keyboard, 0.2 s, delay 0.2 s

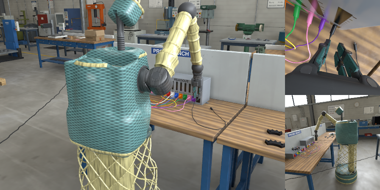R 418 670 1951, 5 100 8, 88 -1 -47, 24. Base. Camera 774, -1 32 95, 100 2 0

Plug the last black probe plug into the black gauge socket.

> d31 r2 s12 q8 z30
